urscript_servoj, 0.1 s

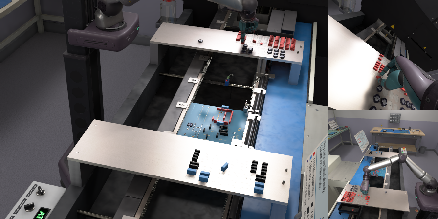R joints 22 59 42 60 4 66 -88, 649 99 274, 0 3 -100, 1 100 3, 1, tips 15 35 125, 16 58 125, 6 44 74, -10 40 66, -21 39 60. Torso joints 744. Base. Camera 823 -1840 1196, -22 79 -57, 96 27 1
servoj([0.3798, 1.0258, 0.7327, 1.0558, 0.0667, 1.1523, -1.5438])
rq_move(251)
set_thumb([0.015, 0.035, 0.125])
set_index([0.016, 0.058, 0.125])
set_middle([0.006, 0.044, 0.074])
set_ring([-0.010, 0.040, 0.066])
set_little([-0.021, 0.039, 0.060])
set_torso([0.744])
set_base([0.000, 0.000, 0.0000])

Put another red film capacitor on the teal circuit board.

servoj([0.3796, 1.0405, 0.7294, 1.0632, 0.0639, 1.1333, -1.5522])
set_thumb([0.015, 0.034, 0.125])
set_index([0.016, 0.059, 0.126])
set_ring([-0.010, 0.040, 0.067])
set_base([0.000, 0.000, -0.0001])
